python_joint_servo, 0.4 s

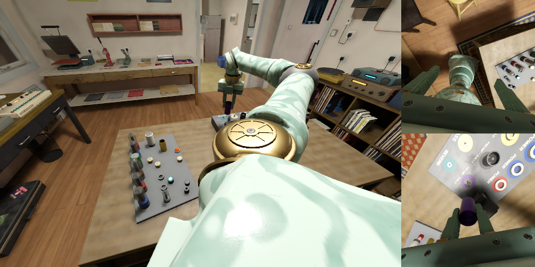R joints 84 115 -82 73 -119 109 17, 146 -739 199, 1 1 -100, -100 5 0, 30. L joints 136 10 -104 86 164 -107 104, 410 13 376, 0 0 -100, 0 -100 0, 110. Torso joints 377. Base. Head -72 39. Camera 74 -73 547, 24 -74 -63, -95 -31 0
right.servo_j([1.464, 2.000, -1.427, 1.276, -2.082, 1.911, 0.290])
right.gripper.move(0.030)
left.servo_j([2.368, 0.178, -1.823, 1.506, 2.861, -1.863, 1.816])
left.gripper.move(0.110)
torso.move(0.377)
base.move(0.000, 0.000, 0.000)
head.move(-1.257, 0.682)

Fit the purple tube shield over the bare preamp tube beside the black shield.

right.servo_j([1.496, 1.943, -1.500, 1.109, -2.062, 1.853, 0.203])
right.gripper.move(0.000)
left.servo_j([2.371, 0.178, -1.822, 1.505, 2.865, -1.866, 1.816])
torso.move(0.376)
